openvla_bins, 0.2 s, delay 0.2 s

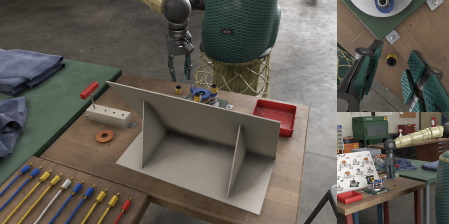R 43 -139 1067, 7 78 62, -99 15 -8, 38. Camera 658, -7 -78 -62

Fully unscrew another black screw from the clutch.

134 133 109 134 195 180 87
